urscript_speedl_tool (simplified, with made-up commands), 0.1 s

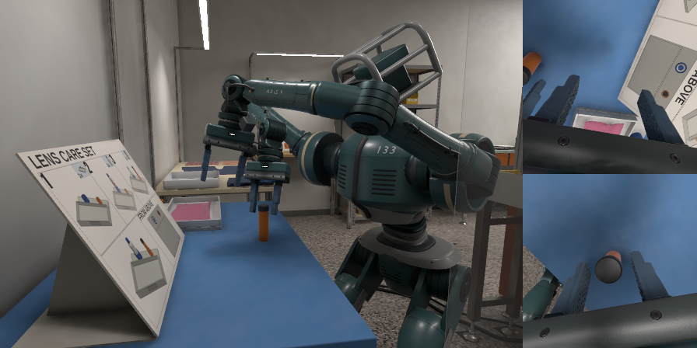R 4 212 796, -13 94 -31, -92 0 39, 48. L -96 123 736, -21 97 -8, -94 -22 -25, 69. Base. Camera 296, 0 15 99, 100 1 0

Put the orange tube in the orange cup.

right: speedl(in_tool([-0.003, -0.003, 0.096, 0.02, -0.01, -0.04]), a=5)
right: rq_move(154)
left: speedl(in_tool([0.000, 0.000, 0.000, 0.00, 0.00, 0.00]), a=5)
left: rq_move(94)
set_base([0.000, 0.000, 0.00])
